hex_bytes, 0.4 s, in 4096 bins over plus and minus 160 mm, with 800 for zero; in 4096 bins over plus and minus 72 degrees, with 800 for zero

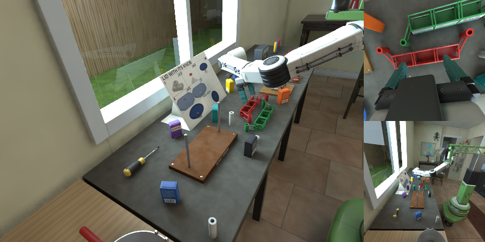R 307 550 1031, 27 94 -20, -59 0 -81, 94. Base. Camera 622, -5 54 84, 100 10 0

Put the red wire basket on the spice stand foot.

821802837800800800000800800800
